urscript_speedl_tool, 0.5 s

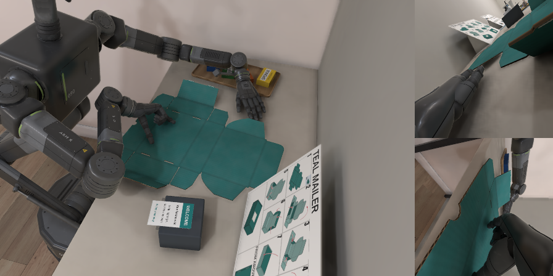R -125 866 888, 60 70 -38, 53 0 85, 77, tips 12 -17 121, 12 106 123, 6 44 75, -10 40 66, -22 39 59. L 187 917 1039, 11 91 -40, -18 41 89, 30, tips 55 -104 74, 21 -144 96, 4 -154 102, -18 -145 98, -40 -123 85. Base. Camera 1674, 3 71 70, 100 -4 0

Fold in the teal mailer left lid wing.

speedl(in_tool([0.000, -0.001, 0.000, 0.00, 0.00, 0.00]), a=5) # right
rq_move(88) # right
set_thumb([0.005, 0.011, 0.003]) # right
set_index([0.005, 0.000, 0.000]) # right
set_middle([0.000, 0.000, 0.000]) # right
set_ring([0.000, 0.000, 0.000]) # right
set_little([0.000, 0.000, 0.000]) # right
speedl(in_tool([-0.017, -0.097, -0.033, 0.16, -0.10, 0.56]), a=5) # left
rq_move(175) # left
set_thumb([0.000, 0.000, 0.000]) # left
set_index([0.005, 0.001, 0.001]) # left
set_middle([0.002, -0.001, -0.001]) # left
set_ring([0.000, 0.000, 0.000]) # left
set_little([0.000, 0.000, 0.000]) # left
set_base([0.000, 0.000, -0.002])
